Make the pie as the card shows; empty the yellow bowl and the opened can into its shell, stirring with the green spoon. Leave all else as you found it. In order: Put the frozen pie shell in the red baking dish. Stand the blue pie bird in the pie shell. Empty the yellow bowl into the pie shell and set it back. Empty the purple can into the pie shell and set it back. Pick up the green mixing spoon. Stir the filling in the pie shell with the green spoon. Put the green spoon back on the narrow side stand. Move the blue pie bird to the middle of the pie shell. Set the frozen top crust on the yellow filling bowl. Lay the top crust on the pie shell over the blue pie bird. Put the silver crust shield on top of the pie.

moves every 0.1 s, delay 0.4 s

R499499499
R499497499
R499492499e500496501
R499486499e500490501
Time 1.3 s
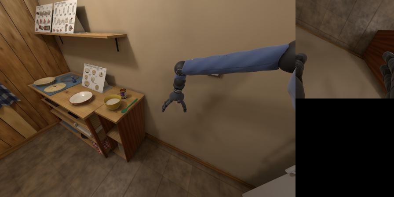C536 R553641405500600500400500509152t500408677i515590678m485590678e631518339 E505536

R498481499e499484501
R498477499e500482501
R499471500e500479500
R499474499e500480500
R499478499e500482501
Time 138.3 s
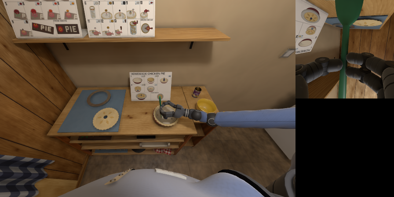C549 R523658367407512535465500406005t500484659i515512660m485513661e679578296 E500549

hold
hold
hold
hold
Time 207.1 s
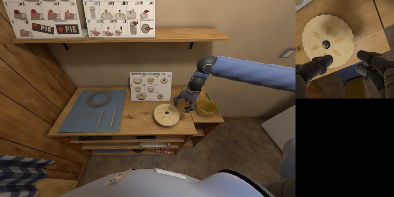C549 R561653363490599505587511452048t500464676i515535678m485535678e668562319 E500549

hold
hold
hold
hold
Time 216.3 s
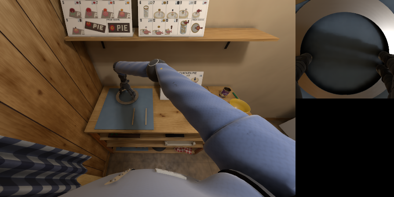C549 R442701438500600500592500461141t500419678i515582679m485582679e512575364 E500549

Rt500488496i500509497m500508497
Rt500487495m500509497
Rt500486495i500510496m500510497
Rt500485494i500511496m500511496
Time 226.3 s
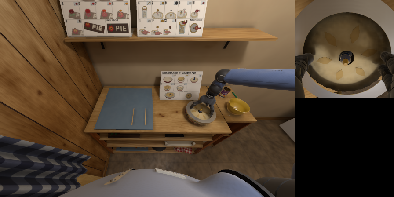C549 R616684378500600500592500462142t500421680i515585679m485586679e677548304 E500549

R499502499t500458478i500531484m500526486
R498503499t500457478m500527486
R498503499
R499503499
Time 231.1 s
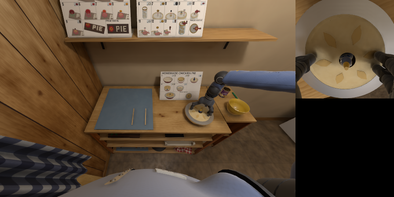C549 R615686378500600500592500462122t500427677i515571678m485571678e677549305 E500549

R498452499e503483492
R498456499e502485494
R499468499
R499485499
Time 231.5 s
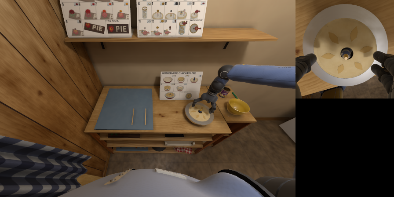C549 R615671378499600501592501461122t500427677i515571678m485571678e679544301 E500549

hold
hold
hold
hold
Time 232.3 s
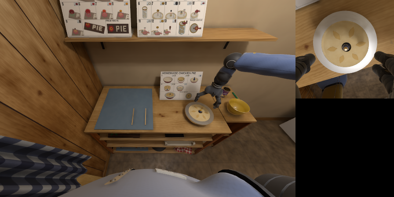C549 R615659378500600500592500462123t500426677i515572678m485572678e680539298 E500549

hold
hold
hold
hold
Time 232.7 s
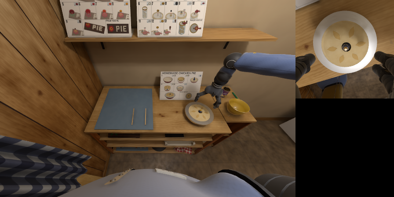C549 R616658378500600500592500462123t500426677i515572678m485572678e680539299 E500549

hold
hold
hold
hold
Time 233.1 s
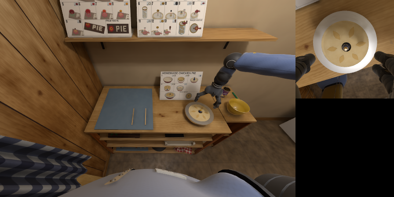C549 R615658378500600500592500462123t500426677i515572678m485572678e680539299 E500549

hold
hold
hold
hold
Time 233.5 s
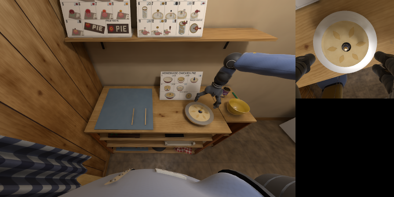C549 R615658378500600500592500462123t500426677i515572678m485572678e680539299 E500549

hold
hold
hold
hold
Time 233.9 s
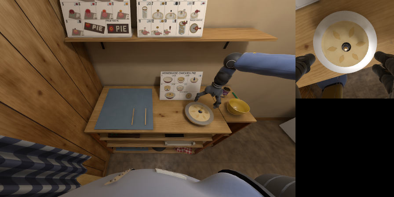C549 R615658378500600500592500462123t500426677i515572678m485572678e680539299 E500549

R496496493
R492494487
R487491478
R483489470
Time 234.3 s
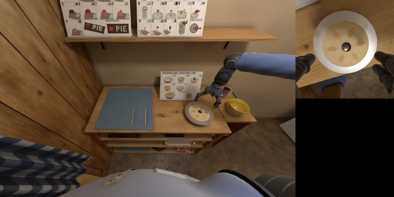C549 R615658378500600500592500462123t500426677i515572678m485572678e680539299 E500549

R479486463
R477485459e506497486
R476485458
R476485460
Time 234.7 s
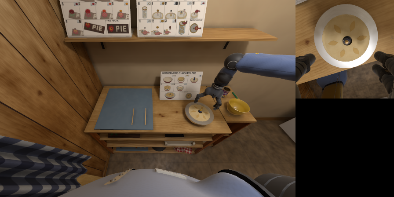C549 R611656370500600500592500462123t500426677i515572678m485572678e682539295 E500549

R478486462
R480487467e502492493
R485490475e501487495
R489493484e500490497
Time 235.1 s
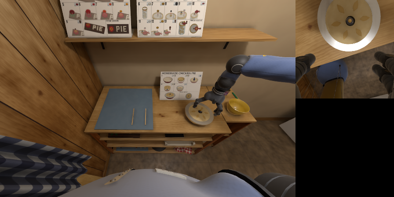C549 R602650353500600501592500461123t500426677i515572678m485572678e684538290 E500549

R494496491
hold
hold
hold
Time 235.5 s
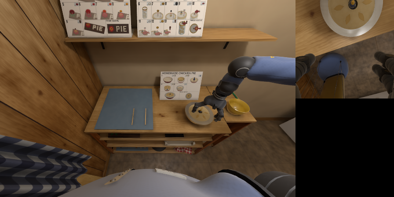C549 R596646342500600501592500462123t500426677i515572678m485572678e684534289 E500549

hold
hold
hold
hold
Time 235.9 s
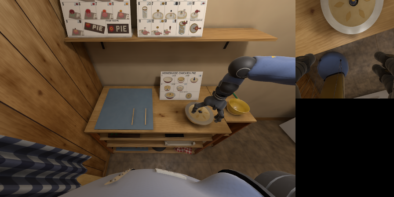C549 R596646341500600500592500462123t500426677i515572678m485572678e684533289 E500549

hold
hold
hold
hold
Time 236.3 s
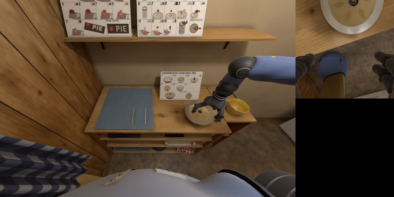C549 R596646341500600500592500462123t500426677i515572678m485572678e684533289 E500549

hold
hold
hold
hold
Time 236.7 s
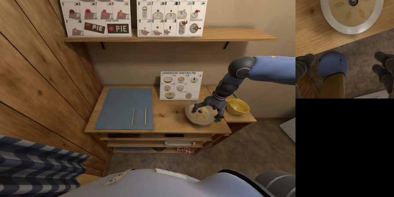C549 R596646341500600500592500462123t500426677i515572678m485572678e684533289 E500549

hold
hold
hold
hold
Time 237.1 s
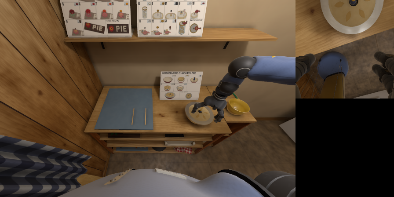C549 R596646341500600500592500462123t500426677i515572678m485572678e684533289 E500549

hold
hold
hold
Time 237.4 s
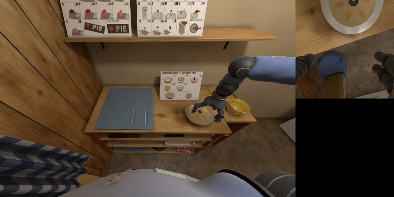C549 R596646341500600500592500462123t500426677i515572678m485572678e684533289 E500549

hold
hold
hold
hold
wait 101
done
